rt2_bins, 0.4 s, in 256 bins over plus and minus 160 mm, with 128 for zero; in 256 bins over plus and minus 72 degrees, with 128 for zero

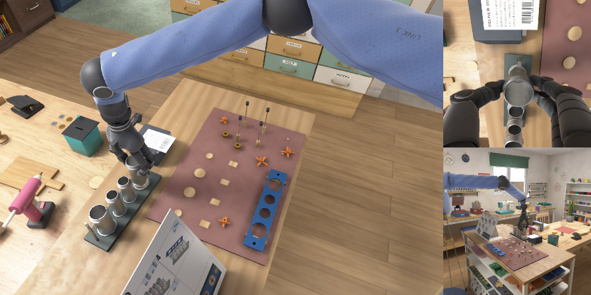R 936 -43 126, 0 -1 -100, -96 -27 0, 40, tips 0 -31 176, 15 31 178, -15 31 178. Base. Camera 366 212 909, 41 -49 -77, -75 -66 2

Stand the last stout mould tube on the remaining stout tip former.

0 128 128 118 127 129 128 212 128 128 128 128 128 128 128 128 128 128 128 128
